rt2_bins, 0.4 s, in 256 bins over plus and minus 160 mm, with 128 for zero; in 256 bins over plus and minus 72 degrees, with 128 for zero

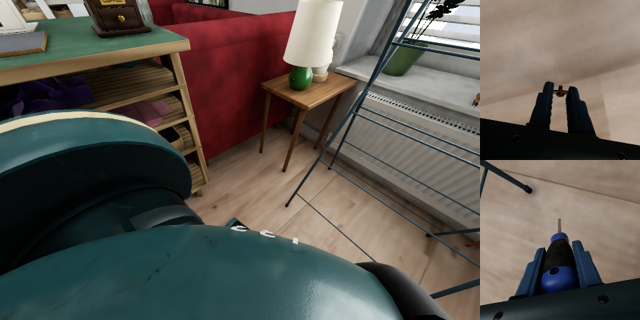R 342 -307 206, 30 -36 -88, -92 -36 -16, 32. L 85 369 51, -4 -4 -100, 76 -65 0, 18. Base. Head 42 48. Camera 88 53 942, 50 45 -74, 67 -74 0

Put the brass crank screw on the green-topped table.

0 128 128 128 128 128 128 255 128 128 128 128 128 128 255 117 139 139 128 128
